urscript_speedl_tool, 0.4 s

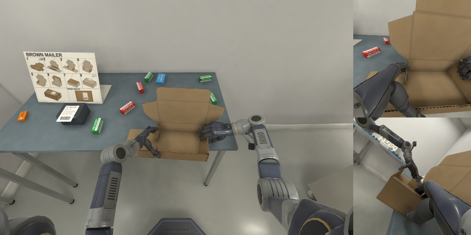R 146 644 393, -52 85 1, -85 -52 2, 32, tips 15 25 124, 21 72 125, 4 71 125, -13 70 122, -27 72 109. L -86 628 371, 66 75 11, 15 1 -99, 96, tips 15 25 116, 23 -117 117, 1 -121 117, -12 -119 114, -28 -116 93. Base. Head 0 50. Camera 691, 0 77 64, 100 0 0

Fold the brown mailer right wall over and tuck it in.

speedl(in_tool([-0.007, 0.010, 0.004, 0.00, -0.06, 0.11]), a=5) # right
rq_move(192) # right
set_thumb([0.000, 0.013, 0.000]) # right
set_index([0.000, 0.004, 0.001]) # right
set_middle([0.000, -0.007, 0.000]) # right
set_ring([0.000, 0.000, 0.000]) # right
set_little([0.000, -0.014, 0.000]) # right
speedl(in_tool([0.000, 0.000, 0.000, 0.00, 0.00, 0.00]), a=5) # left
rq_move(1) # left
set_thumb([0.000, 0.000, 0.000]) # left
set_index([-0.005, -0.001, -0.003]) # left
set_middle([0.005, 0.005, 0.000]) # left
set_ring([0.000, 0.000, 0.000]) # left
set_little([0.000, 0.000, 0.000]) # left
set_base([0.000, 0.000, 0.000])
set_head([0.00, 0.00])
